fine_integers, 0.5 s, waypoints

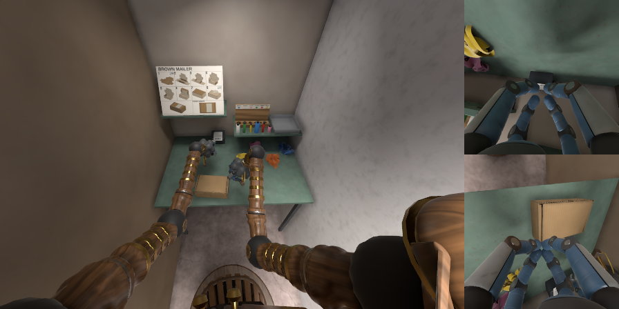R 666 -97 156, 19 39 -90, 81 45 37, 7, tips 0 -14 177, 14 0 177, 1 12 177, -12 0 177. L 946 29 149, 68 -26 -69, -34 72 -60, 19, tips 0 19 179, 20 0 179, 0 -20 179, -20 0 178. Base. Head -8 47. Camera 116 -11 973, 67 -10 -74, -14 -99 0
66608,-9741,15550,-14771,-26555,-6897,663,0,-1415,17715,1409,-40,17672,65,1208,17695,-1198,-39,17692,94625,2878,14858,-7474,23155,-6477,1942,0,1944,17868,1990,2,17876,-23,-1959,17882,-1970,28,17847,0,0,0,-1451,8283

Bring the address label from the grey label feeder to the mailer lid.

66594,-9771,15526,-14770,-26548,-6889,1189,0,-1539,17803,1623,-36,17839,-6,1522,17842,-1521,-38,17839,96091,1756,15064,-7396,22474,-6248,1994,0,1979,17858,1974,2,17863,-23,-1966,17881,-2003,28,17863,5,-9,0,-1451,8283
